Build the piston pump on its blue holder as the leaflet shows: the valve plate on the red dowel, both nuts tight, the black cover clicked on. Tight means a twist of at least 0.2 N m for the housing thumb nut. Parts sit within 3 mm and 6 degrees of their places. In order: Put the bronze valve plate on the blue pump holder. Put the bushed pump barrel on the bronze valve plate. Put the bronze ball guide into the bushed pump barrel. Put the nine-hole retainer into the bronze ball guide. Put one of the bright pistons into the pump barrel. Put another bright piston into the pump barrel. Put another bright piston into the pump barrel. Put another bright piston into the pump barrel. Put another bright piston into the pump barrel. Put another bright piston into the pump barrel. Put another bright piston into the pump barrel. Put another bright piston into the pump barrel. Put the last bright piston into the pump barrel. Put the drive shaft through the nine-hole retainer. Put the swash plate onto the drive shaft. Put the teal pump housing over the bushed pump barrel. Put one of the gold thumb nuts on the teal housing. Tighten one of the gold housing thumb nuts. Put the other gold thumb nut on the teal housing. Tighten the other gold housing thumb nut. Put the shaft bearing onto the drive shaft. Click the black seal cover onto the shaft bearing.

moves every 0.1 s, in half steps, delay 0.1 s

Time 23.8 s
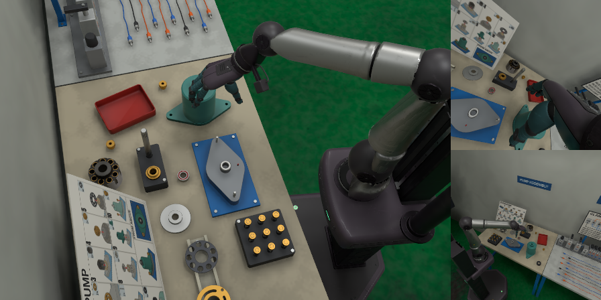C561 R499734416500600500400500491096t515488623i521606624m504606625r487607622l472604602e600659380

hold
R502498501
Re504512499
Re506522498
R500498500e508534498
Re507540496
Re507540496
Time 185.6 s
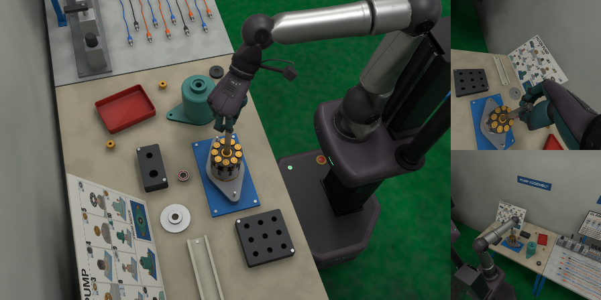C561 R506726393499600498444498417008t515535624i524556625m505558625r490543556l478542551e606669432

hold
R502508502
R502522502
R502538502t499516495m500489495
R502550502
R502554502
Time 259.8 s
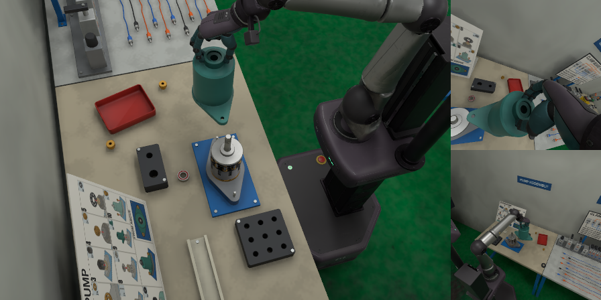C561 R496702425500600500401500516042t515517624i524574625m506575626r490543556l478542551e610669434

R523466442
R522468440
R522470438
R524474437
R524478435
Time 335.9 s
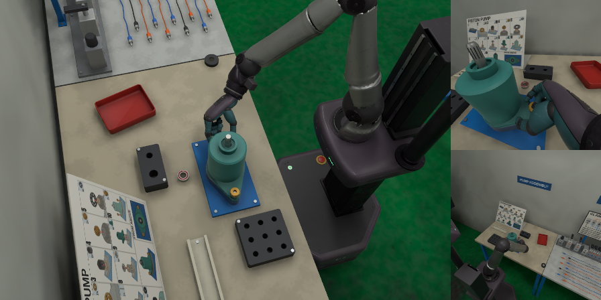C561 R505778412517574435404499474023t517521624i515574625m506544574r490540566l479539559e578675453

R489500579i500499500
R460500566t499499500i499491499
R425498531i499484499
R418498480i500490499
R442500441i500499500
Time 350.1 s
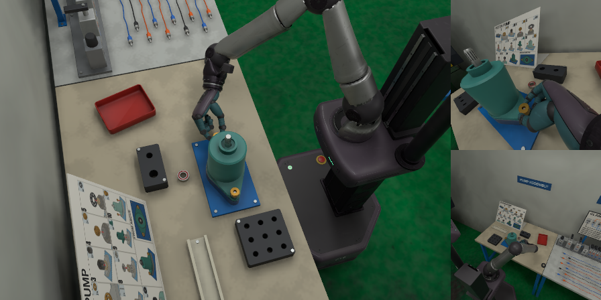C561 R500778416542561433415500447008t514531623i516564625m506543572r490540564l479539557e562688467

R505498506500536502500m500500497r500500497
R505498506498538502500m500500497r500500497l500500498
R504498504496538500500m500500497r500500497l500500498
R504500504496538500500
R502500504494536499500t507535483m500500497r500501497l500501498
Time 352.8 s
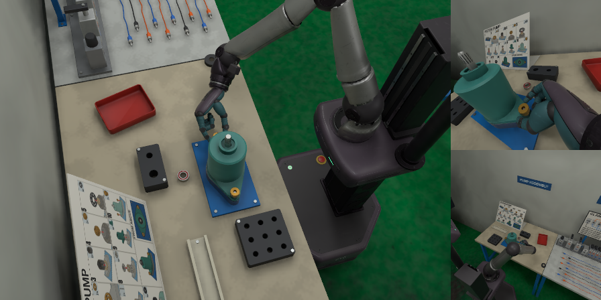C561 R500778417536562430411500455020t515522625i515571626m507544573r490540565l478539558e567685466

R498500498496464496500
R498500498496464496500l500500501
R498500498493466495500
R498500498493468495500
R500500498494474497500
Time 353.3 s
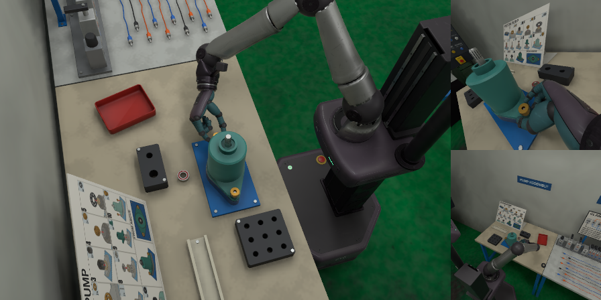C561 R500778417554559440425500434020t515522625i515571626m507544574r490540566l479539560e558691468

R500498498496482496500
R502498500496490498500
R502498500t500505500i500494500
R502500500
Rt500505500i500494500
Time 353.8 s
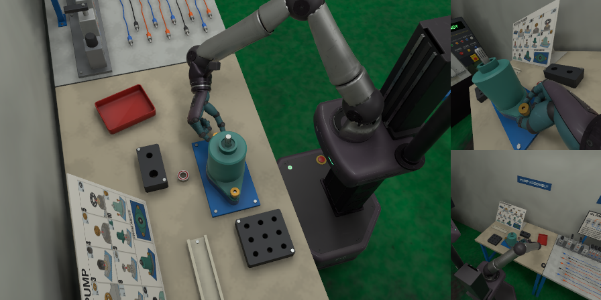C561 R500778417561556444432500426016t515525625i515568626m507544574r490540566l479539560e553696469

R502500500502506502500t500505500i500499500
R504500502504512502500t500505500
R504500502506522503500t500507498i501490497
R506498501507528505500t502521492i504475491m500500498r500500498l500501498
R506498501507532505500t504534484i507462482m500500497r500500497l501500497
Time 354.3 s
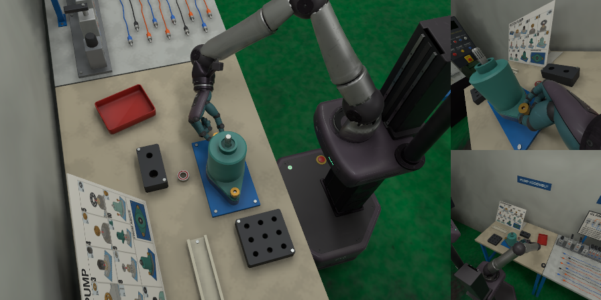C561 R500778417556557440427500432010t515529624i515565626m507544574r490540566l478539560e555694469

R506498503507534505500t505539481i507460479m500500497l501501497
R504498504504536504500m500500497r500500497l501501497
R504498504504536504500t506537482m500500497r500500497
R505498506502538504500i507460478m500500497l500500498
R503498506500538502500t507536482m500500497r500501497l500500498
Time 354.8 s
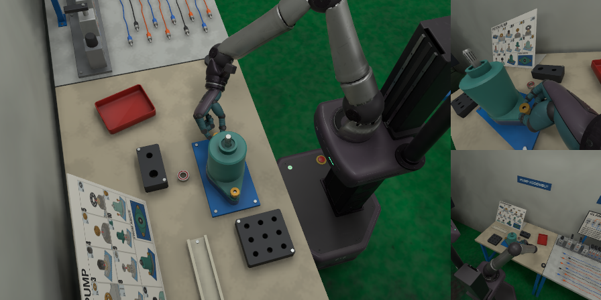C561 R500778416539561431413500451008t513532623i516564626m507544569r490540561l479540555e564687467

R503500506498538502500
R501498508498538500500m500500497r500501497l500501498
R501498512496538500500
R501498512494538501500i507462479m500500497r500501498l500501498
R499498512492538499500
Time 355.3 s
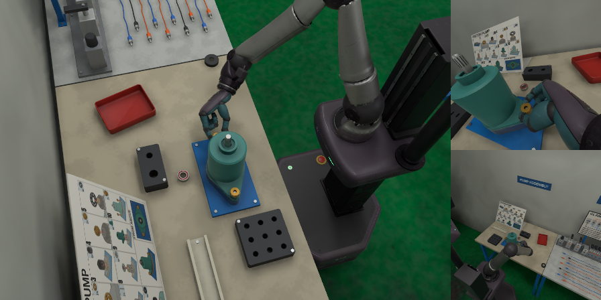C561 R501778415521560423403500474005t515533623i517562625m507544565r490541557l478541552e571683465

R500498516492536499500
R500498518494528499500t505534483m500501499r500501499
R500498520496520498500
hold
R498496520498508500500
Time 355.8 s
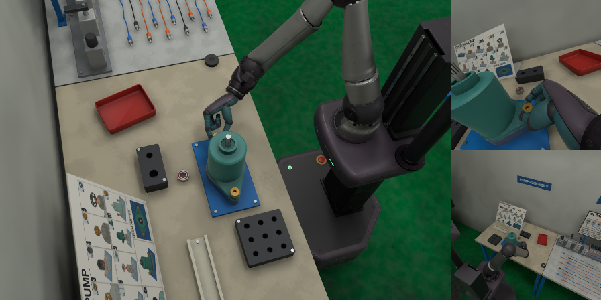C561 R501779414506556418400500493002t518536622i516559624m507545562r490543556l478542551e575681465

hold
hold
hold
hold
Rt501517493i503481492
R498494522t500500501i500499500
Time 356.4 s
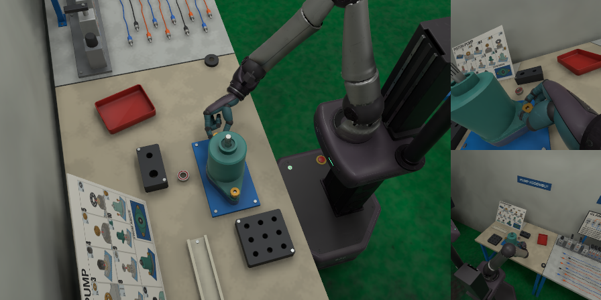C561 R500779414505556417400500494002t518536622i516559624m507545562r490543556l478542551e576681465

R496494520500496500500t500498500i500502500
R496494518502490500500t500497499i500503499
R495496511502478500500t498491499i499507499m500499503r500499502l500499501
R496500504502472500500t497486500i499512499m500499506r500497503l501497503
R496500500502466500500t496486500i499512500r500498506l501498505
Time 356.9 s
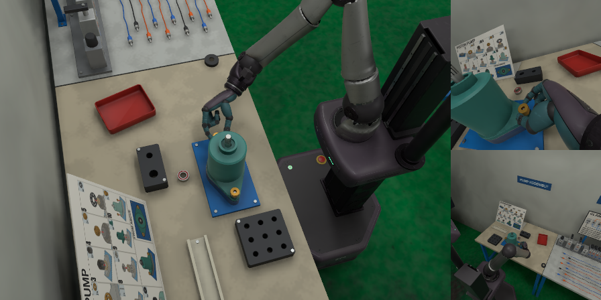C561 R500778417510557418401500488016t518526623i516568625m507544564r490542557l478541552e575681466

R498502498500464498500t498493501i500506501m499500506r500499504l500499503
R498502496498464498500t499499501i500500501m499500506r500500503l500500502
R498504498496464498500t500502501r500500502l500501503
R498502498496464498500m500500503r500500502
R498502498494464497500r500500502
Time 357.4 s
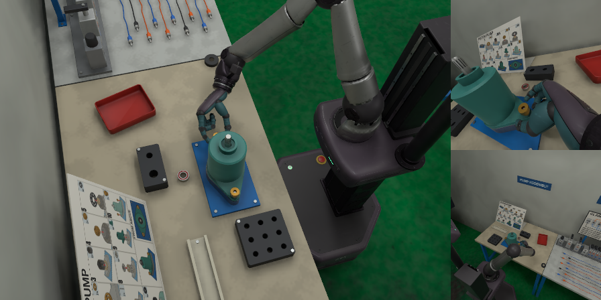C561 R500779416531555423407500463029t515517624i515576626m506544573r490540563l478540557e568686469

R498502498492464497500r500500502l500500501
R498504498491466495500r500500502
R500504496492466497500
R503502494496466498500l501499501
R505502491498466500500
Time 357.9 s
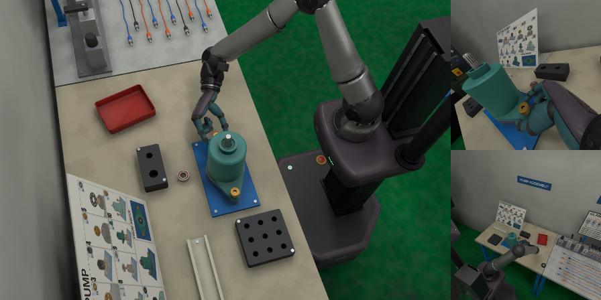C561 R500779416550550430419500442028t515517625i515576626m506544574r490540566l478540559e559693471

R507500489500468500500
R505502491500474500500
R505500493498482500500
R504500498498490500500
hold
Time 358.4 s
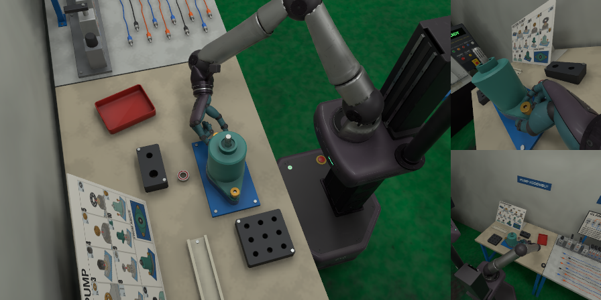C561 R501780415563550441431500427028t515517625i515576626m506544574r490540566l479539560e552698471

hold
hold
Rt500505500i500494500
hold
Rt500505500i500494500
Rt500505500i500494500
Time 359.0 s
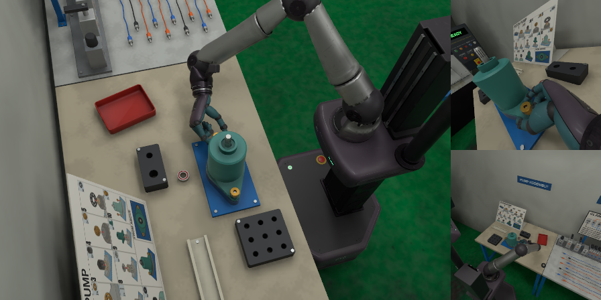C561 R501780415564550441432499426021t515521625i515571626m506544574r490540566l479539560e552699471

Rt500504500i500494500
Rt500505500i500493500
Rt500505500i500493500
Rt500505500i500493500
Rt500505500i500498499
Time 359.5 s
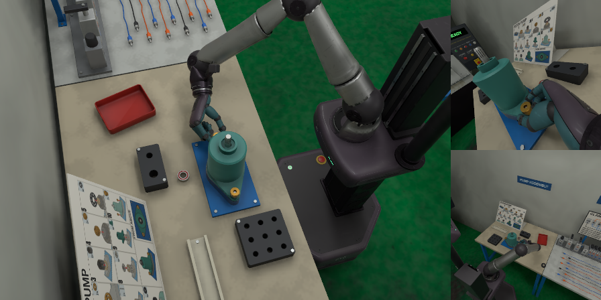C561 R501780415564550441432499426010t515528625i515563626m506544574r490540566l479539560e552699471

Rt500505500
Rt500505500
Rt500508497i501488497
Rt502522491i505473490m500500497r500501498l500500498
Rt504535482i508461479r500500497
Rt505537480i509460477m500500497l501500497
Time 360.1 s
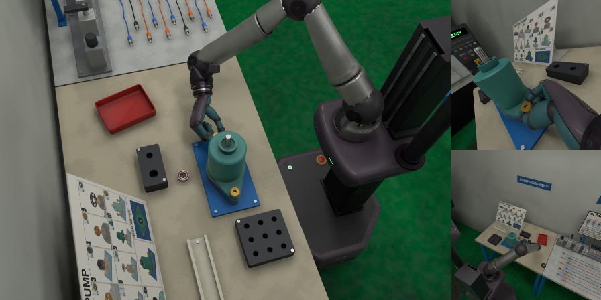C561 R501780415564550441432499426004t516534624i515560625m506544573r490540565l479539559e552699471

R491498511t504536481m500500497r500500497
R480496522i507467480m500500497r500500497l501501497
R473496529502504500500i507469481m500500497r500500497
R467496535504508502500i507468480m500500497r500500497l500500498
R469496535506516503500m500500497r500500497l500500498
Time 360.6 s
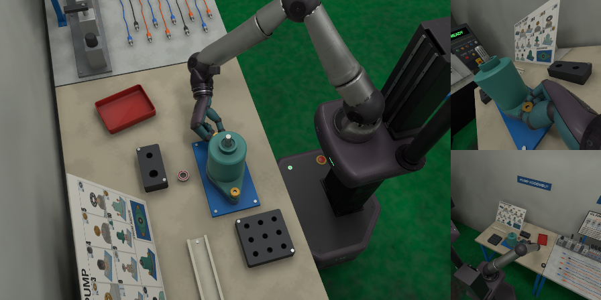C561 R502780414565549442433499426000t518536623i517554624m506544568r491540561l479540555e551699471

R471494535507524505500
R475494536509530507500t502535481i507466479m500500497r499501498l500501498
R477494536509534507500
R477494536509536505500
R479494538507536505500i507465478m500501499r500501499l500501499
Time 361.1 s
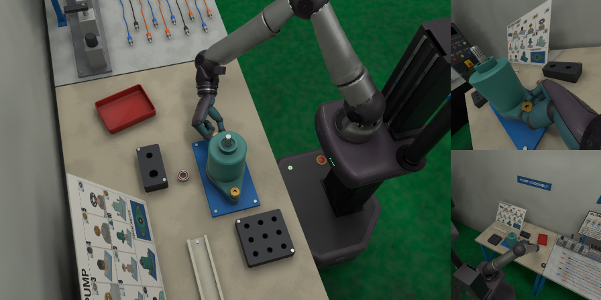C561 R502780414556553436425500434000t519537623i517556625m506544564r490541557l479540552e556695471

R479494538506536503500
R482494540504538504500
R482494542504538504500r500502499
R482496542502538504500
R484496544502538502500
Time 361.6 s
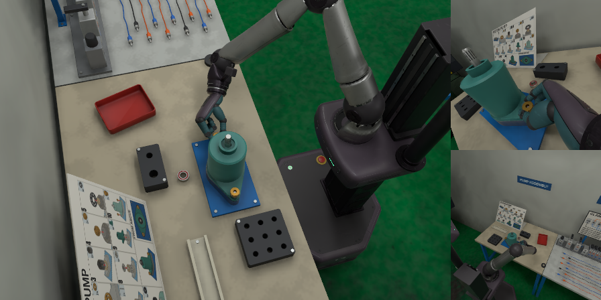C561 R502780414541556427413500451000t517538623i517556625m506545563r490542556l478541551e563690470

R486496546500540502500
R486496546500540502500
R488496547498540500500
R490496547496540500500
R491496549494540499500
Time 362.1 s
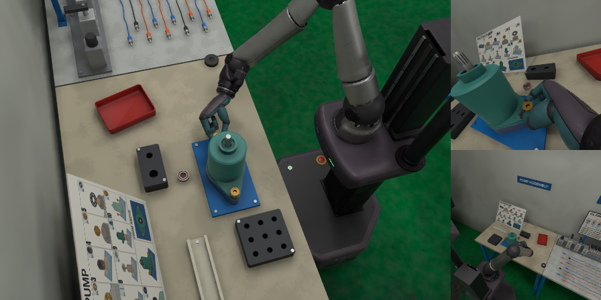C561 R501780414524555420404499470000t517538622i518557625m506545563r490543556l478541551e569686470

R493496549494540499500
R495496551494538499500
R495496551494532499500
R495498549494526499500
hold
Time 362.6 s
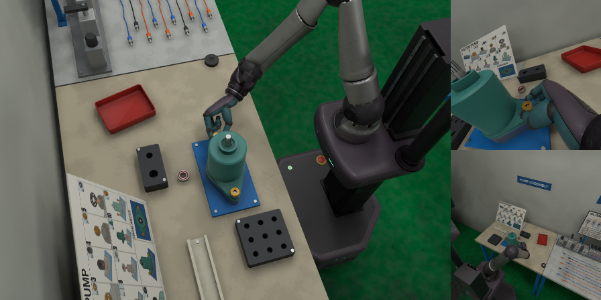C561 R501780414508551414400499490000t517539622i517559625m506545563r490543556l478541551e573684471

hold
hold
R493496549502512500500
hold
hold
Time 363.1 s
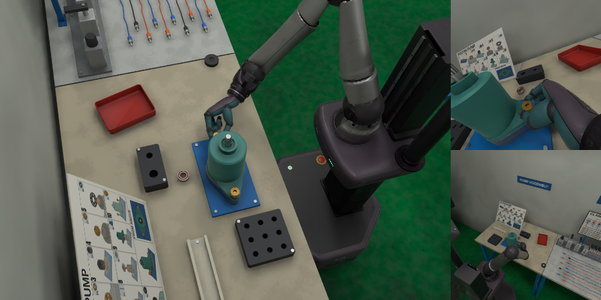C561 R501780414505549413400500494000t517538622i517559625m506545563r490543556l478541551e574684471

hold
R494496539
R495496529
R494496519
R495496515t502525488i504470484
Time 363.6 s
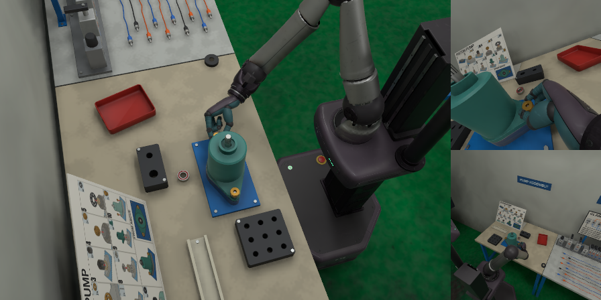C561 R501780413504550413400500496000t517539622i517558625m506545563r490543556l478541551e574684471

Rt501509497i501490497
R496496520t500499500i500503501
Rt500497500i500505501
Rt500496500i500505500
Rt498488500i499512499m500499505r500498504l500500503
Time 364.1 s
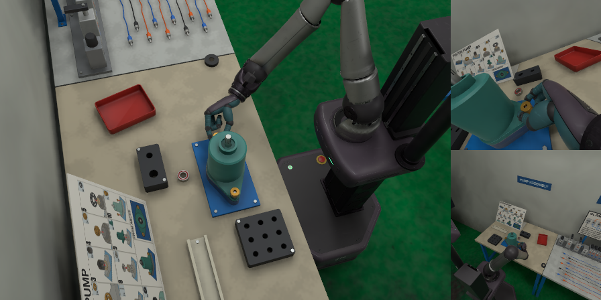C561 R500780415501550413400500499007t518532623i517564626m506545563r490543556l478541551e575683470

Rt497487500i498512498m500498507l500499503
Rt497487500i498508499m500498507r500498507l501498506
Rt499496501i499501500m500500506l500499503
Rm500500504r500500504l500500503
Rt500503501m500500503r500500502l500500502
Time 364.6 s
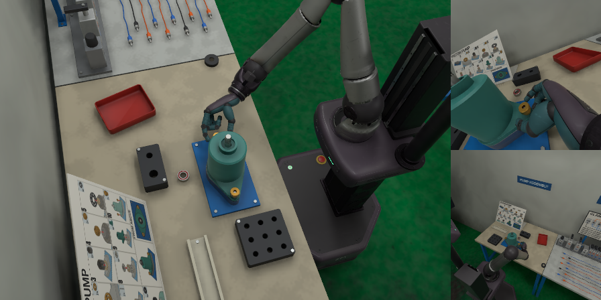C561 R500780416501550413400500499025t515518624i515574625m506543572r490540563l478540556e575683470

R502500498r500500502
Rr500500502
Rl500500501
hold
hold
R502482500l501499501
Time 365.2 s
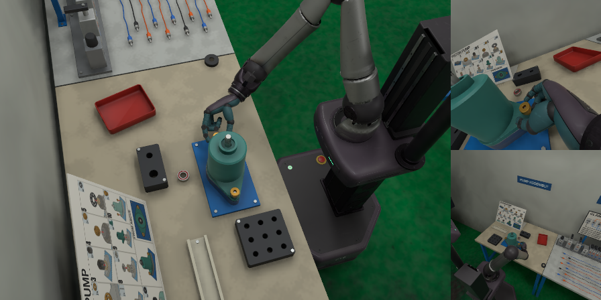C561 R500780415501550413400500499022t515521625i516573625m506543574r490541566l478540559e575683470

R500460498
R493424493
R484394483
R478374476
R475366470
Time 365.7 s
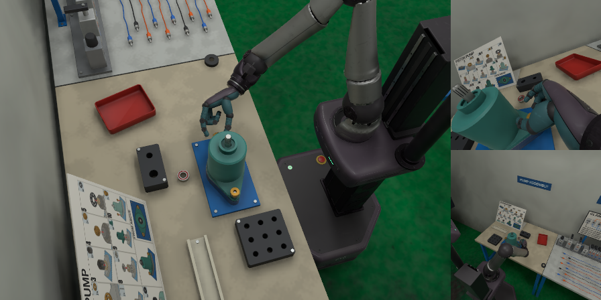C561 R498767414500550414400500499022t515521625i516573625m506543574r490541566l479539560e581678463

R475374472
R478390476
R484418481
R489444487
R495470494
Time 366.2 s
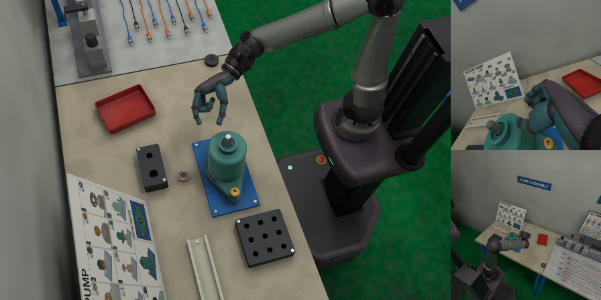C561 R494745409501550414400500499022t515521625i516573625m506543574r490541566l479539560e592671447

R498484498
R500494500
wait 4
R502500502
R502500504
hold
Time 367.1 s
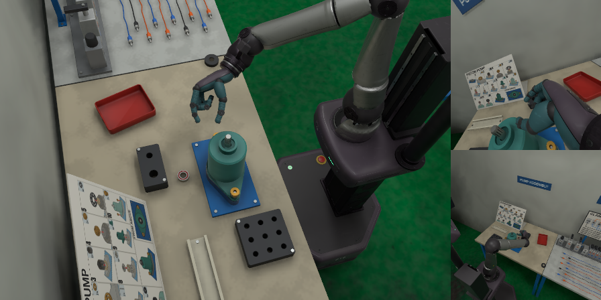C561 R493742408501550413400500499022t515521625i516573625m506543574r490541566l479539560e593671446

hold
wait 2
Rt500496500i500504501m500500504
Rt500486501i502514502m499505522
Rt500475500i504525500m498527543
Rt500473498i506525498m500552544
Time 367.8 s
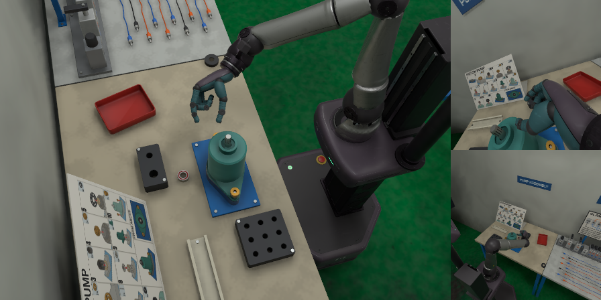C561 R493742409501550413400500499030t515516625i516579626m506543582r490541566l479539560e593671446

Rt500480497i506515498m501555526
Ri504508498m502534506
Rm501516500
hold
hold
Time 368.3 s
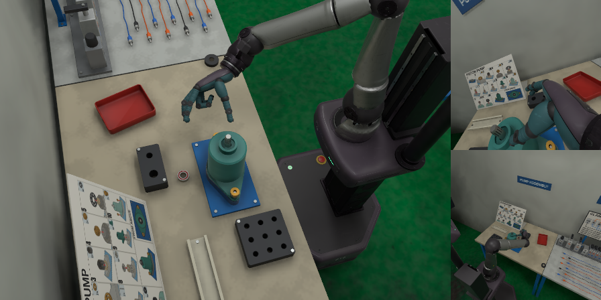C561 R493742409501550413400500499096t515488623i523605624m506603625r490541566l479539560e593671446

Rm500501500
R500496500t500514502i500488502m500492500
R498486498500498502500t500518502i500483502m500488500
R493474493505496508500m500488500
R484464481511490515500t500511500i500490500m500488500
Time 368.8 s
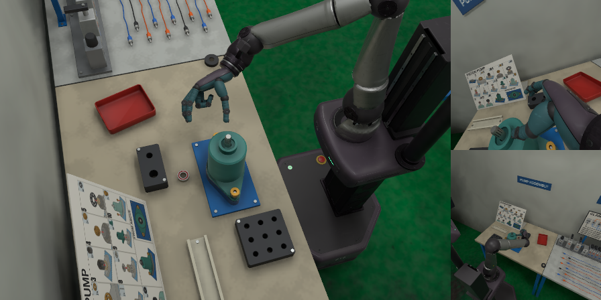C561 R493741408501550414400499499077t515502625i523592626m506596625r490541566l479539560e593671446

R475462472518484524500t500510500i500491500m500488500
R466468463523480530500t500506500i500492500m500489500
R462480461523478532500t500504500i500497500m500495500
R462496461525476532500t500501500m500499500
R466510463525474532500t500511499i500496499m500496499r500500498l500501498
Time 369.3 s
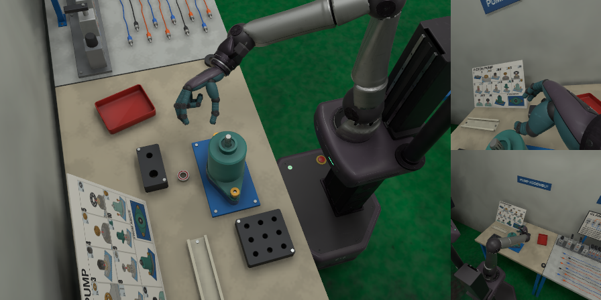C561 R486736402501562421403483485054t515512625i523581626m506582625r490541566l479539560e591671446

R471522467525472532500t500500499i500499500m500499500r500499500l500501500
R475530470525472530500t500499500m500499500
R478534476525472530500t500495500r500500501l500500501
R482538478527470528500
R486540481527468526500
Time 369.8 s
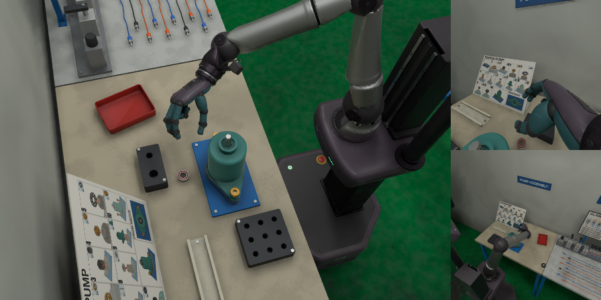C561 R480742396501575434413468462052t515514624i523580626m506580625r490540566l479540560e582674452

R488542483527468526500
R491542487526468524500
R493542489524466522500
R493542489526464522500
R493544489526464520500
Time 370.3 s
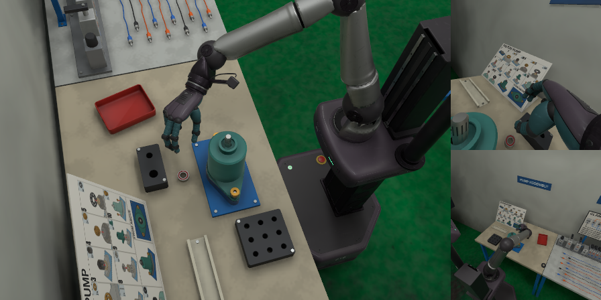C561 R478751394501587450431464437052t515513624i523580626m506580625r490540566l479540560e572678455

R495546488526464518500
R497546490526464518500
R497546492526462516500
R497548492525462514500
R497548492527462511500
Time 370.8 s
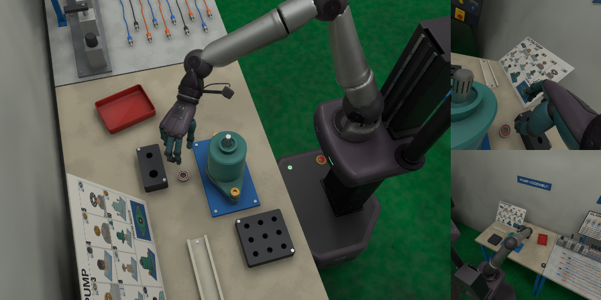C561 R476761392501594467455471415052t515513624i523580626m506580625r490540566l479540560e563683455

R497550492527462511500
R499550494527460509500
R499552494527460507500
R499556494527460505500
R499558494525462506500
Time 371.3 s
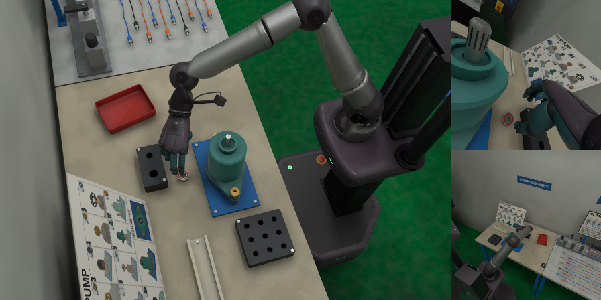C561 R476772391501599486483486402052t515513624i523580626m506580625r490540566l479540560e554688452

R501558494522464504500
R502556496518470502500
R502546498512480501500
R502534500
hold
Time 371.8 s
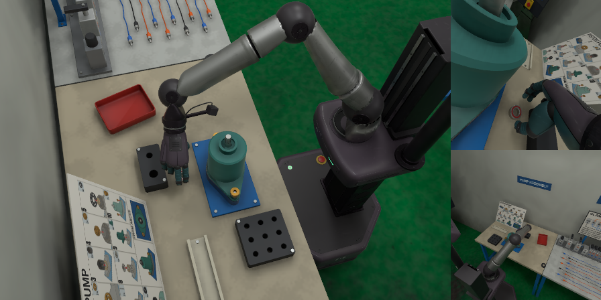C561 R475783391501600499505499400052t515513624i523580626m506580625r490540566l479540560e545694447

R502508502
hold
hold
hold
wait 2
R502512500500502500500
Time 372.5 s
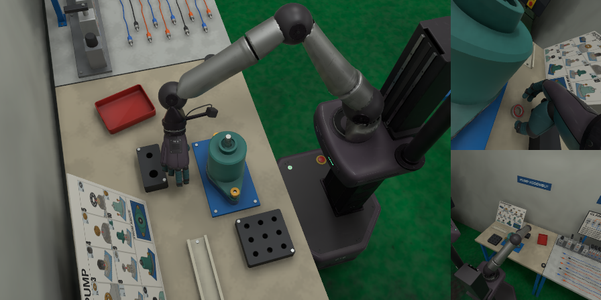C561 R475785391500600500505500400052t515513624i523580626m506580625r490540566l479540560e544695447

R502526500
R502536500500502502500
R502534500
R502522500
hold
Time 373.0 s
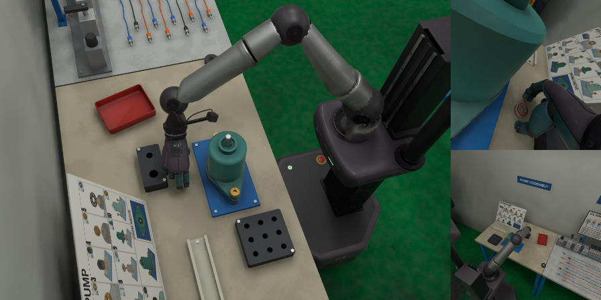C561 R475791391500600500504500400052t515513624i523580626m506580625r490540566l479540560e542697448

hold
R502500502t500505500i500495499m500495500
hold
Rt500505500i500495500m500495500
Rt500504500i500496500m500495500
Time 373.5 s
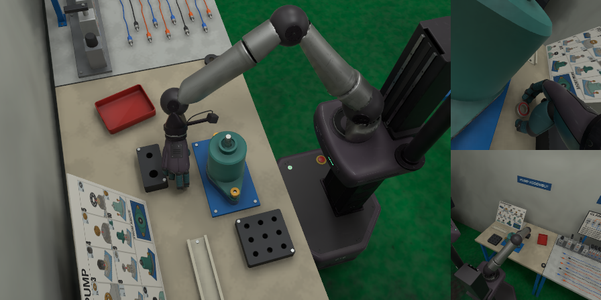C561 R475792391500600500504500400044t515517624i523576625m506576625r490540566l479540560e542697448

Rt500504500i500496500m500495500
Rt500504500i500495500m500495500
Rt500504500i500496500m500495500
Rt500504500i500496500m500495500
Rt500504500i500495500m500495500
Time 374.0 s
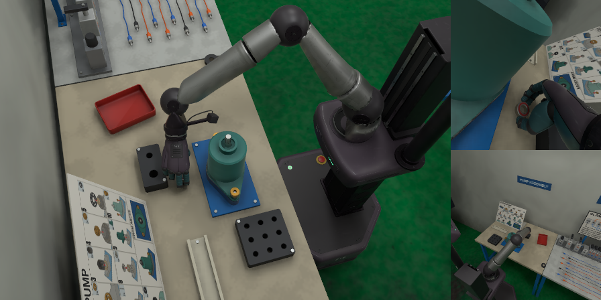C561 R475792391500600500504500400032t515522624i523570625m506569625r490540566l479540560e542697448

Rt500499500m500500499
Rt500504499i500499500m500498499
Rt501514497i500496499m500494498r500500498l500500498
Rt501518496i499494498m500492498r500500497
Rl501500497
Rt501516496i499492498m500491497r500500497
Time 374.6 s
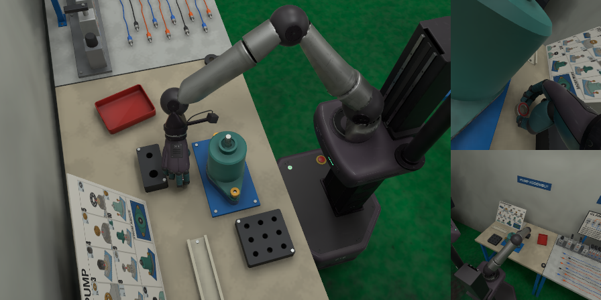C561 R475792391500600500504500400028t515524624i524567625m506567625r490540564l479540558e542697448

Rr500500497l501501498
Rl500500498
Rr500500497l500500498
hold
Ri499493498r500500497l500501498
hold
R502490500
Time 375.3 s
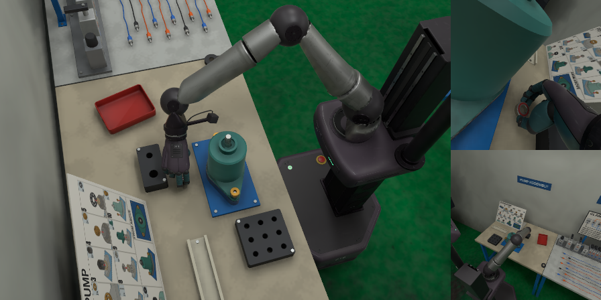C561 R475792391500600500504500400028t515524624i524567625m506567625r491540558l479540553e542697448

R502474500r499501499l500501498
R502446500500506500500
R504412502500514500500
R508384503500524500500t502518496i499492498r500501499
R516366502500534500500t502520495i499491498m499490497
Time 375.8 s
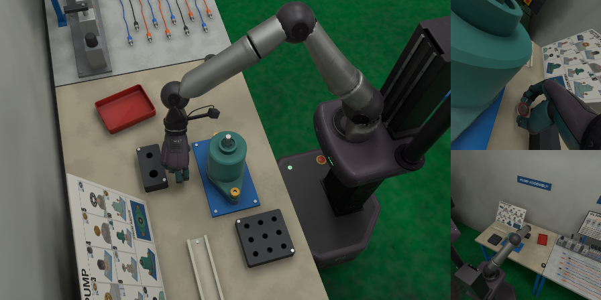C561 R475782391500600500500500400028t515524624i524567625m506567625r490541557l478542551e545694447

R524360504500540500500t502522494i498490497m499489496r500502499
R534360503500544500500t502523493i498489497m499488496
R543362504500544500500
R553366505500546500500
R565372508500544500500
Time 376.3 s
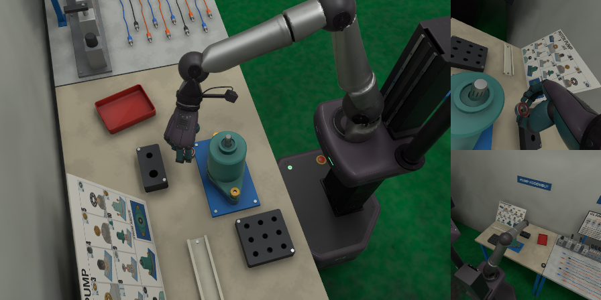C561 R481754391499600500471500404027t516525624i523567625m505566625r490543556l478542551e565679443

R577378509500544500500
R587396510500540500500
R591418509500536498500
R587450510500528498500
R573484511500520498500
